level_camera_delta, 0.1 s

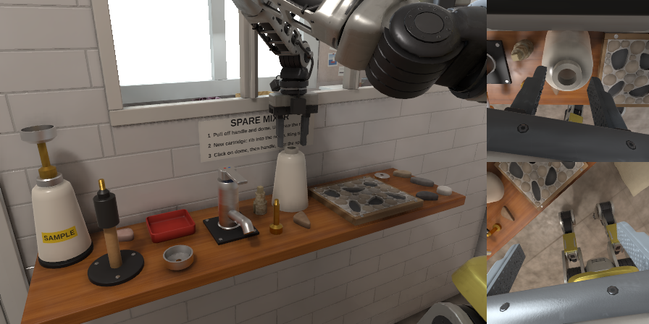R 378 29 712, 0 100 0, 100 0 -5, 110. L 119 231 799, 0 100 -1, 98 0 20, 50. Base. Camera 406, -1 34 94, 100 2 0

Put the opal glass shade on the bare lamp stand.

R500500500 L500501500
